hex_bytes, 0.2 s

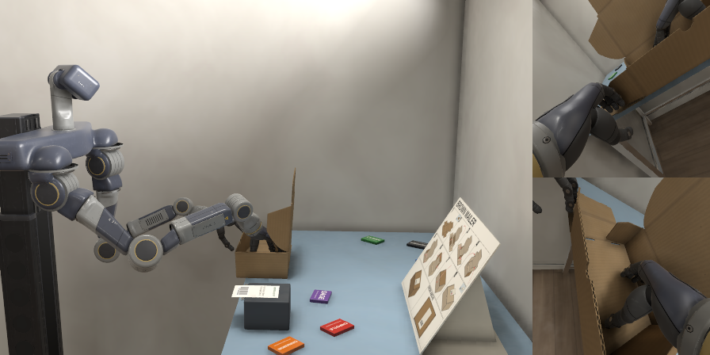R -10 621 1724, 2 100 0, 70 -2 71, 94, tips 14 -8 124, 20 98 126, 3 104 124, -13 99 121, -28 100 105. L -101 626 1938, 47 88 -7, -88 48 6, 46, tips 15 -16 124, 21 -77 125, 3 -77 125, -12 -78 122, -27 -80 110. Base. Camera 1486, 0 20 98, 100 1 0

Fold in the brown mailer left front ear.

7FC8028038008008002C88008008008008008008008008008008008008008008008756FC8446CD8857ED856800800800800800800800800800800800800800800800800800800
